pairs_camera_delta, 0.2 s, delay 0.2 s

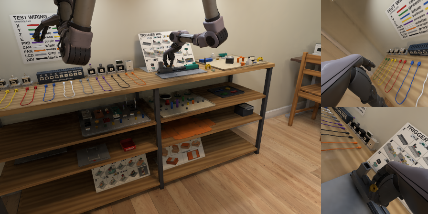R 59 -292 1496, 2 91 40, -72 -27 64, 18, tips 15 31 124, 22 64 125, 5 64 125, -12 43 56, -28 40 51. L -532 -319 1048, -21 91 35, 98 21 2, 96, tips 15 12 123, 26 -105 124, 5 -106 125, -16 -106 122, -40 -102 103. Base. Camera 1236, -5 -92 -39

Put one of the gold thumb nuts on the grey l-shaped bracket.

R: position x=-1 y=+1 z=+2 rotation rx=+1.9 ry=+40.9 rz=+17.4 grip=-15 thumb thumb_x=+2 thumb_y=+11 thumb_z=-3 index index_x=+0 index_y=-6 index_z=-2 middle middle_x=+0 middle_y=-6 middle_z=-2 ring ring_x=+0 ring_y=+0 ring_z=+0 little little_x=+0 little_y=+0 little_z=+0 | L: position x=+0 y=+0 z=+0 | base forward=+0 left=+0 turn_left=+0.0
